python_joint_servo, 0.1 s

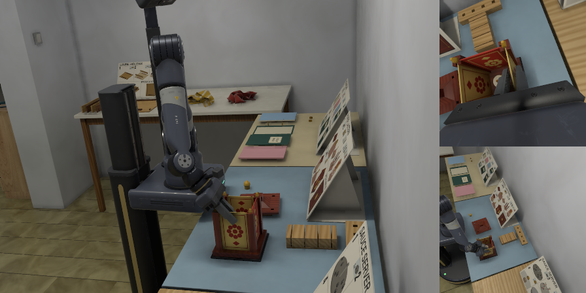R joints 67 32 117 -109 -39 -130, 325 -283 131, 63 2 -77, 4 -100 0, 16. Torso joints 528. Base. Camera 695 -1394 777, -31 89 -34, 95 30 -10
arm.servo_j([1.164, 0.556, 2.047, -1.895, -0.674, -2.274])
arm.gripper.move(0.016)
torso.move(0.528)
base.move(0.000, 0.000, 0.000)

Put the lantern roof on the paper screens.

pass
